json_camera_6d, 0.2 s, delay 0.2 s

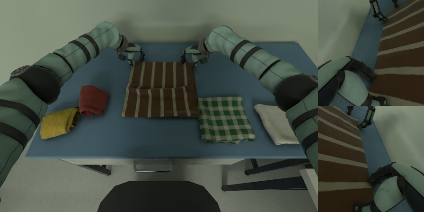R 139 -196 685, 0 51 86, -68 -62 38, 44, tips 13 11 104, 18 67 105, 3 68 105. L -106 -209 692, 0 52 86, -73 58 -35, 44, tips 13 -11 104, 18 -68 105, 3 -68 105. Base. Head 0 48. Camera 1298, 0 -52 -86
{"right": {"position": [0.139, -0.196, 0.685], "rotation": [-0.729, 0.589, -0.349, -0.684, -0.624, 0.376], "gripper": 0.044, "thumb": [0.013, 0.011, 0.104], "index": [0.018, 0.067, 0.105], "middle": [0.003, 0.068, 0.105]}, "left": {"position": [-0.106, -0.209, 0.692], "rotation": [0.681, 0.628, -0.376, -0.732, 0.583, -0.353], "gripper": 0.044, "thumb": [0.013, -0.011, 0.104], "index": [0.018, -0.068, 0.105], "middle": [0.003, -0.068, 0.105]}, "base": [0.000, 0.000, 0.000], "head": [0.000, 0.839]}

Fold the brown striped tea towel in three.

{"right": {"position": [0.138, -0.194, 0.686], "rotation": [-0.729, 0.589, -0.349, -0.685, -0.624, 0.377], "gripper": 0.034, "thumb": [0.013, 0.016, 0.104], "index": [0.018, 0.062, 0.105], "middle": [0.003, 0.063, 0.105]}, "left": {"position": [-0.104, -0.207, 0.692], "rotation": [0.681, 0.628, -0.376, -0.732, 0.582, -0.355], "gripper": 0.034, "thumb": [0.013, -0.016, 0.104], "index": [0.017, -0.063, 0.105], "middle": [0.003, -0.063, 0.105]}, "base": [0.000, 0.000, 0.000], "head": [0.000, 0.836]}
